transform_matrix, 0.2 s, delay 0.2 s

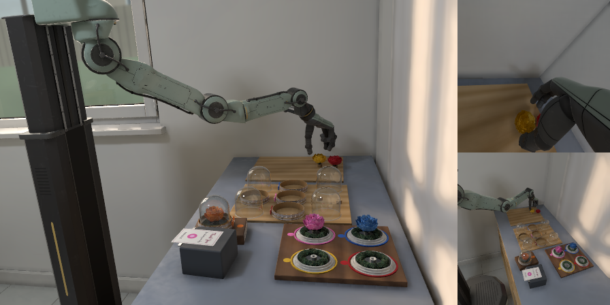R 742 468 88, 0 0 -100, 78 63 0, 72, tips 20 10 149, 31 101 150, 8 102 150, -13 49 80. Base. Camera 750 -1186 550, -22 94 -27, 97 21 -8
matrix: -0.630 0.777 -0.003 0.742 0.777 0.630 0.002 0.468 0.003 -0.001 -1.000 0.088; gripper: 0.072; thumb: 0.020 0.010 0.149; index: 0.031 0.101 0.150; middle: 0.008 0.102 0.150; ring: -0.013 0.049 0.080
base: 0.000 0.000 0.000

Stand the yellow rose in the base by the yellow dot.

matrix: -0.629 0.777 -0.002 0.743 0.777 0.629 0.002 0.467 0.003 0.000 -1.000 0.076; thumb: 0.020 0.011 0.149; middle: 0.008 0.101 0.150
base: 0.000 0.000 0.001
